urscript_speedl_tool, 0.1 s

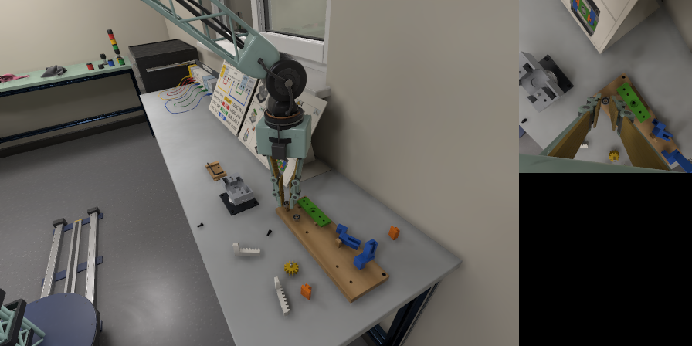R 37 494 556, 1 100 -1, 95 -1 -31, 20. Base. Camera 557, -5 58 81, 100 8 0

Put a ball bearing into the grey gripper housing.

speedl(in_tool([0.005, -0.049, -0.139, 0.08, 0.05, -0.26]), a=5)
rq_move(236)
set_base([0.000, 0.000, 0.00])
